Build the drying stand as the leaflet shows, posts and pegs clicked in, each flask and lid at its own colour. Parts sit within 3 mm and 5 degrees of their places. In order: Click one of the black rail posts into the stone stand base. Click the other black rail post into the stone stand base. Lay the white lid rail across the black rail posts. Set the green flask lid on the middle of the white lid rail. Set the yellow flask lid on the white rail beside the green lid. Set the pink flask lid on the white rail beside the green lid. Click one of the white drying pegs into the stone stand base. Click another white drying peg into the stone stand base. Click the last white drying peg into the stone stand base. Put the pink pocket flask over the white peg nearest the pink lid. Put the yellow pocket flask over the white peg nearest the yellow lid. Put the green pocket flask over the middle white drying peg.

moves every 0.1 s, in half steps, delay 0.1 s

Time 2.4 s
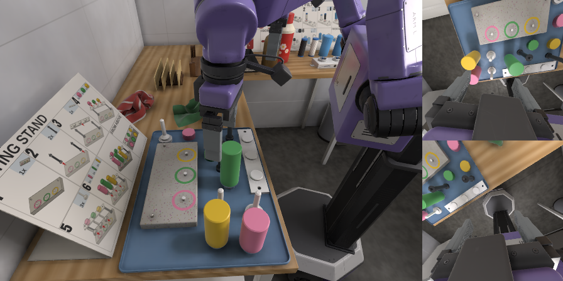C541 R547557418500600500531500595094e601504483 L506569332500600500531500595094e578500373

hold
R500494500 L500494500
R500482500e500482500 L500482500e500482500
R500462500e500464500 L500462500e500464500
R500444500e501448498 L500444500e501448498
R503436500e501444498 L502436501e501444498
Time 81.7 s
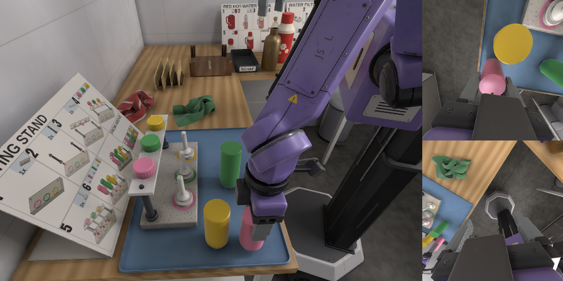C541 R550538460500600500567500574094e619490508 L523602308500600500495500600054e565482339

L475404576e545480602
L462408592e531492617
L445420599e521502601
L430428595e509508574
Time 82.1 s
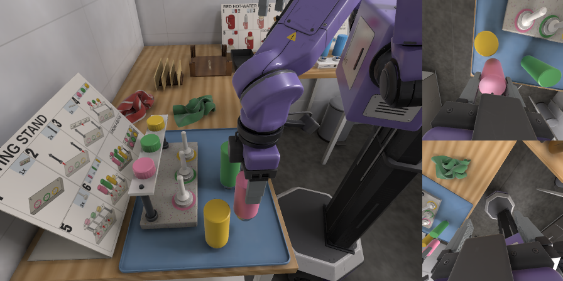C541 R551538460500600500567500574094e619490508 L519586320500600499495501600054e572478354

L415430581503500500500e494512544
L402430566
L390434545
L381440527
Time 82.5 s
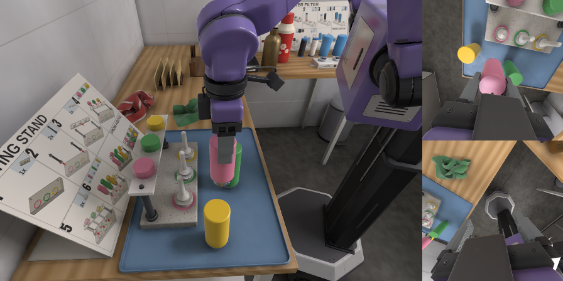C541 R551538460500600500567500574094e619490508 L505574333500600500495500600054e573480365

L383460509
L394480497
L423506492
L455522493
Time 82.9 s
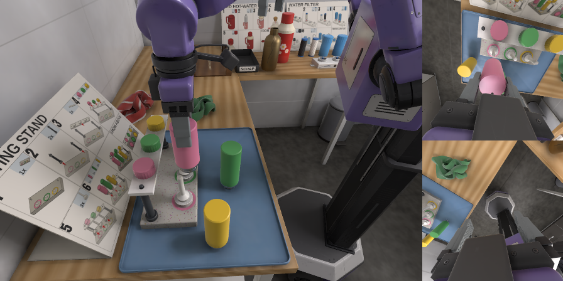C541 R550538460500600500567500574094e619490508 L486568335501600500495500600054e562485361

L481530498
L496526499
L500518500
hold
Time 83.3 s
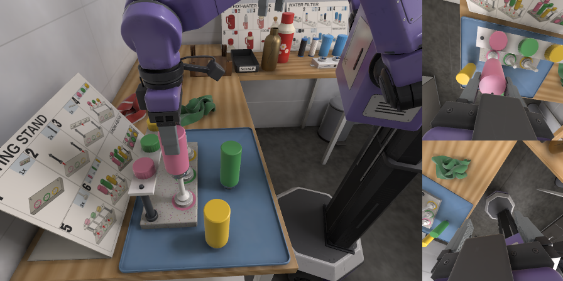C541 R551538460500600500567500574094e619490508 L482572334500600500495500600054e556488359

hold
hold
hold
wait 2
L503512500e497504508
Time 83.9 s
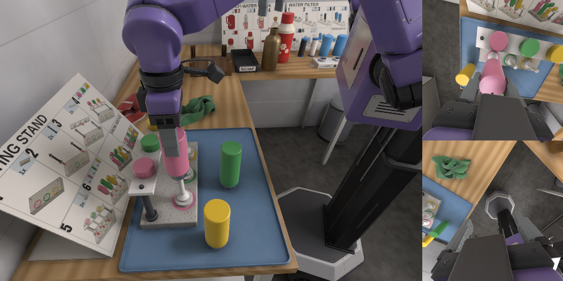C541 R551538460500600500567500574094e619490508 L482573334500600500495500600054e556488359

L503526500
L506548499
L502562501
L502574501
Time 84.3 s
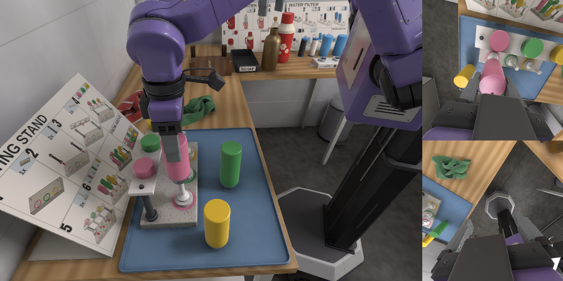C541 R551538460500600500567500574094e619490508 L482578334500600500495500600054e555489360

L500576500
L501570498
L501558498
L502542501
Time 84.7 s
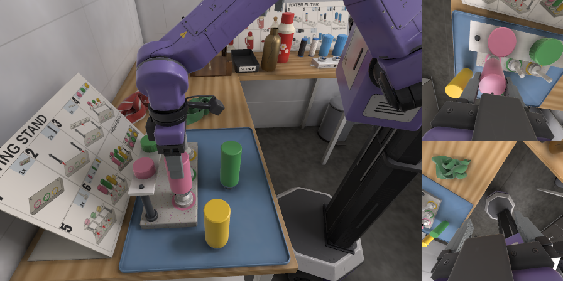C541 R550538460500600500567500574094e619490508 L482590334500600500495500600054e550493360

L502530501
L500520500
L500514500
L500508500
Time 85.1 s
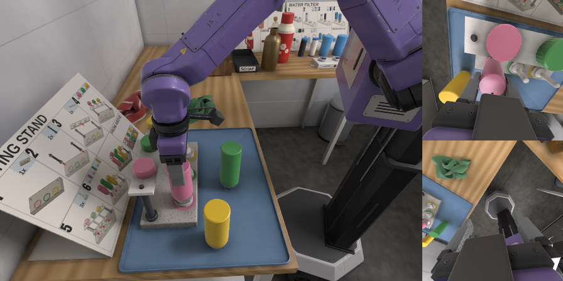C541 R551538460500600500567500574094e619490508 L482596334500600500495500600054e548495360

hold
hold
L500502500500500500513
hold
hold
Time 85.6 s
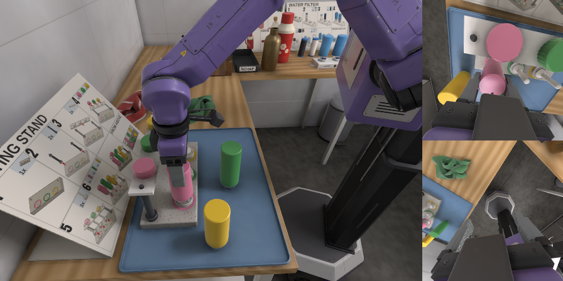C541 R551538460500600500567500574094e619490508 L482596334500600500495500600065e548496360

hold
L500486500
L500466500e512488507
L504442495e524478508
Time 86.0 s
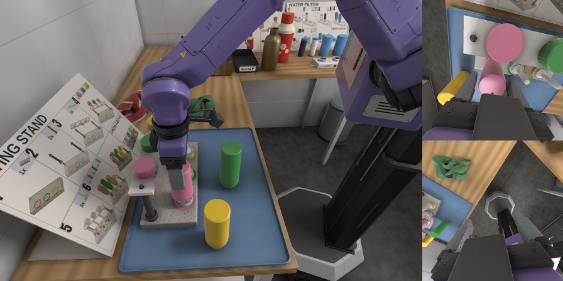C541 R551538460500600500567500574094e619490508 L482597334500600500495500600067e548496359

L513426487
L534426465500500500508
L557440438
L578466414
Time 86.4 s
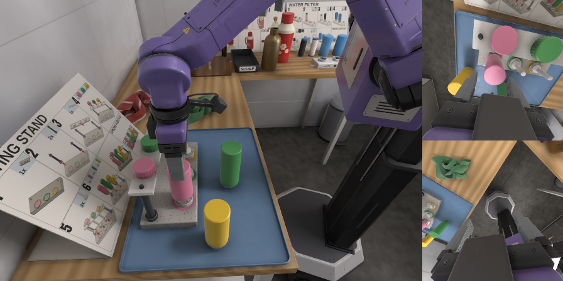C541 R550538460500600500567500574094e619490508 L484586332500600500495500600071e552491360

L589490399
L584514406
L569536422e510492467
L547546448
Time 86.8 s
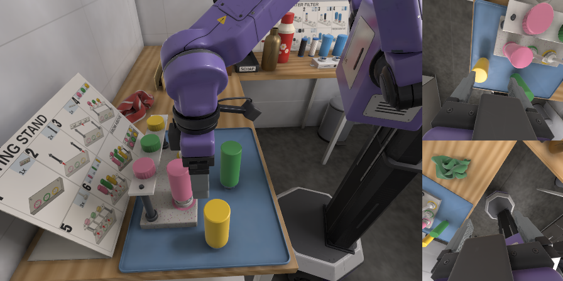C541 R551538460500600500567500574094e619490508 L497582317500600501495499600075e560484353

L526544472
L510530490
L502516497
L500506500
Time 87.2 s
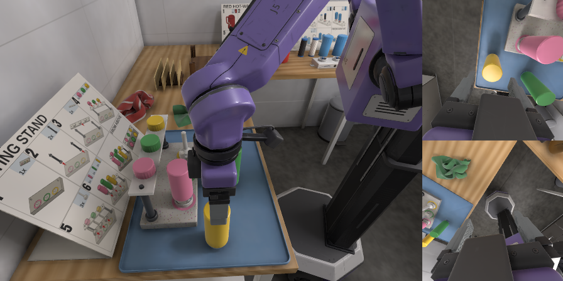C541 R551538460500600500567500574094e619490508 L503589310500600501495499600075e559485350

hold
hold
hold
L500518500
L503536500
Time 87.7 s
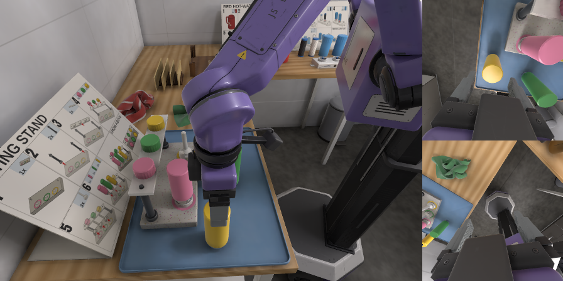C541 R551538460500600500567500574094e619490508 L503590310500600500495500600075e558485350

L503556500
L501560498
L501552498
L500536500
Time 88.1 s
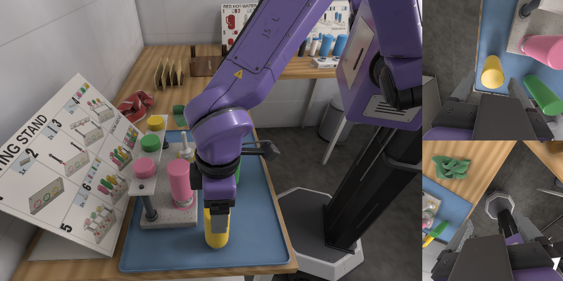C541 R551538460500600500567500574094e619490508 L504597310500600500495500600075e555488348

L502518501
hold
hold
L500500500499500502460
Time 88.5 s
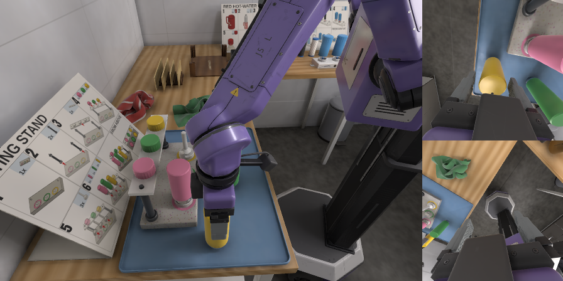C541 R551538460500600500567500574094e619490508 L504602310500600500495500600075e553490347

L500500500499500502460
L500500500500500500460
L500500500500500500490
L500496500500500500490
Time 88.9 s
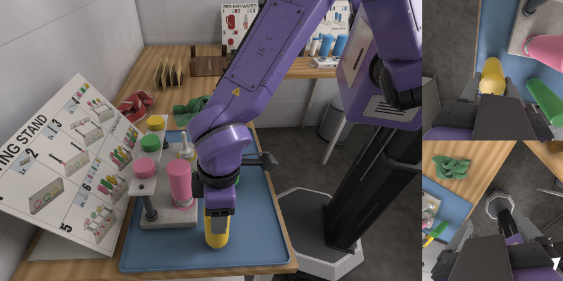C541 R551538460500600500567500574094e619490508 L504602310500600500495500600053e553490347

L500480500500500500490
L500456500
L499420504
L498392509
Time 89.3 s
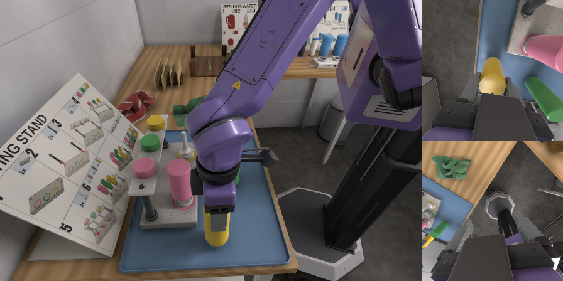C541 R550538460500600500567500574094e619490508 L504598310500600500495500600053e554489347

L494374518e555464540
L491370528
L484374543
L478380559
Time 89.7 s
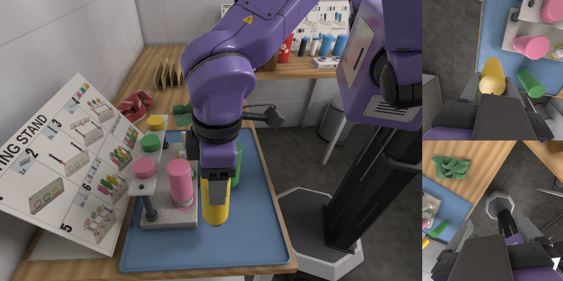C541 R551538460500600500567500574094e619490508 L503578313500600500495500600053e563483353

L472394577
L468408591
L463430608
L459448617
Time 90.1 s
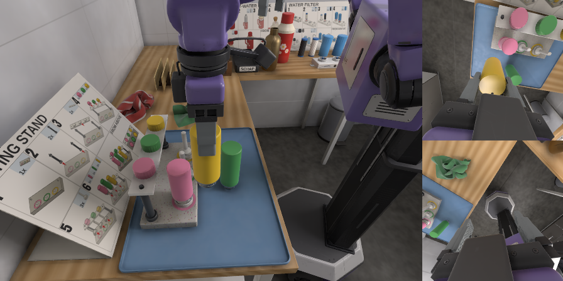C541 R551538460500600500567500574094e619490508 L498560326500600500495500600053e570480359

L455466624e495514549
L454478626
L455488629
L455496632
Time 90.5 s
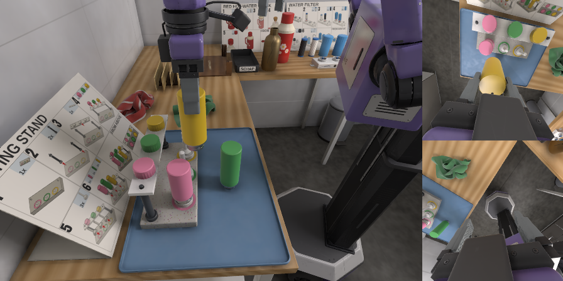C541 R551538460500600500567500574094e619490508 L491554346500600499495501600053e570482367

L456508630
L457522626e469526524
L463544608e466524515
L469560587e465522503
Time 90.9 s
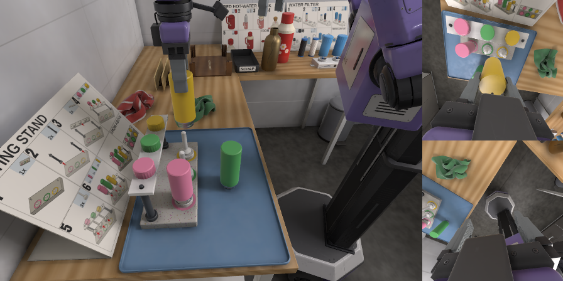C541 R551538460500600500567500574094e619490508 L483556367500600499495501600053e566486374

L480564553e472518501
L489556527
L496540509
L500530503
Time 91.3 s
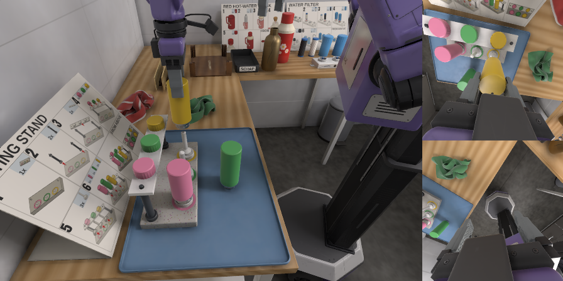C541 R550538460500600500567500574094e619490508 L480566377500600500495500600053e561489374

L502516501
hold
hold
hold
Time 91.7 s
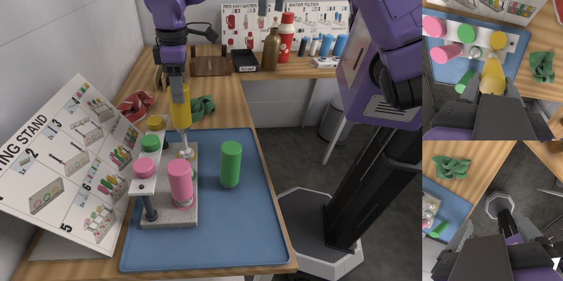C541 R551538460500600500567500574094e619490508 L480569377500600500495500600053e561490375

L501512498
L503526500e493502492
L503548500e485504486
L500562500
L500574500
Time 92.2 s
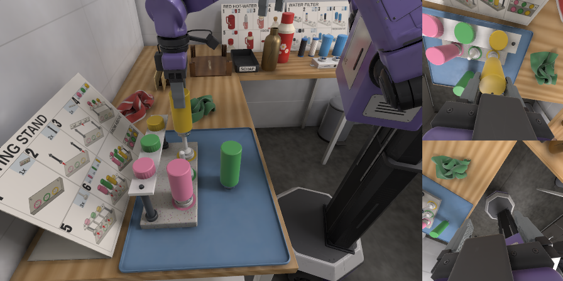C541 R551538460500600500567500574094e619490508 L480574377500600500495500600053e560490374

L500578500
L500570500
L501556498
L503542500
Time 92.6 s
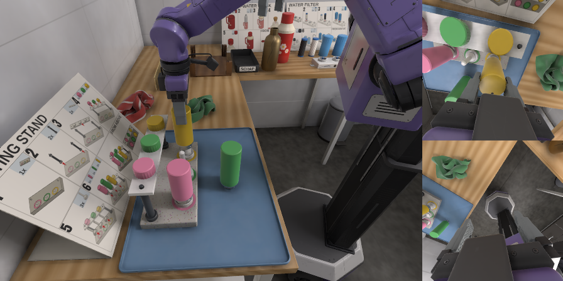C541 R550538460500600500567500574094e619490508 L480587377500600500495500600053e555493374

L503530500
L502522501
L500514500
L500508500
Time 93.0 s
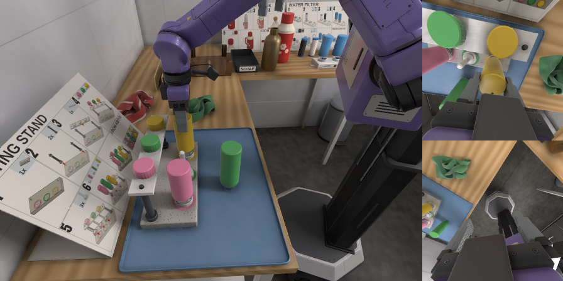C541 R551538460500600500567500574094e619490508 L480592377500600500495500600053e553495375

hold
hold
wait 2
L500504500500500500513
hold
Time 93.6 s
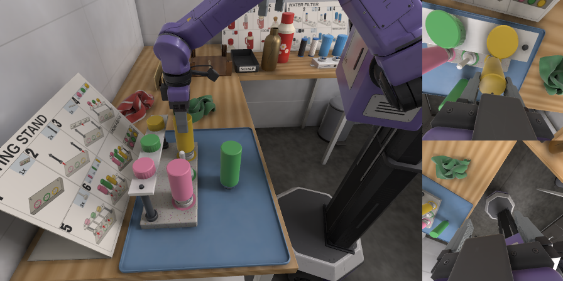C541 R551538460500600500567500574094e619490508 L480593377500600500495500600053e553496375

hold
hold
hold
hold
L500488500
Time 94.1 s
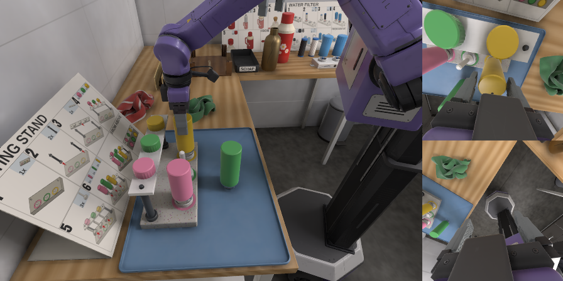C541 R550538460500600500567500574094e619490508 L480593377500600500495500600066e553496375

L500468500
L502446497
L512428491
L534430475500500500508
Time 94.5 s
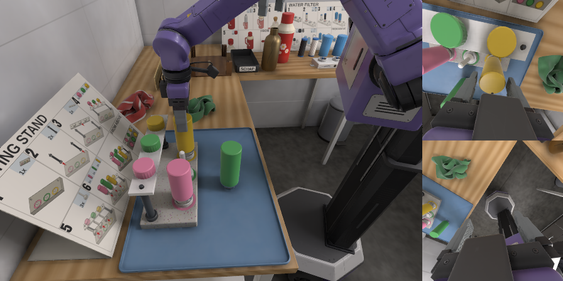C541 R551538460500600500567500574094e619490508 L480589377500600500495500600066e554494374

L562440454
L587460435e575446484
L601478424
L606494420
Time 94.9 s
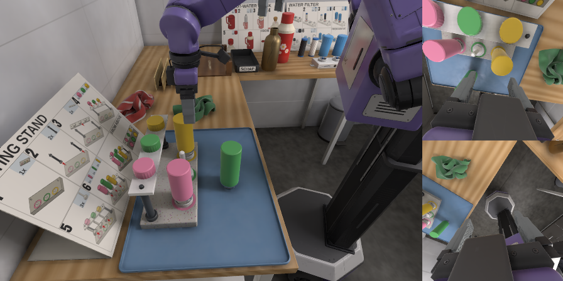C541 R551538460500600500567500574094e619490508 L488579371499600500495500600074e564486371

L607506418
L599522427
L580538441
L556546460
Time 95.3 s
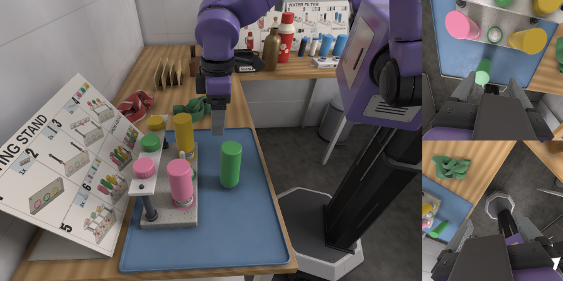C541 R551538460500600500567500574094e619490508 L506579357499600500495500600074e577479367

L530542477
L512528491
L501516498
hold
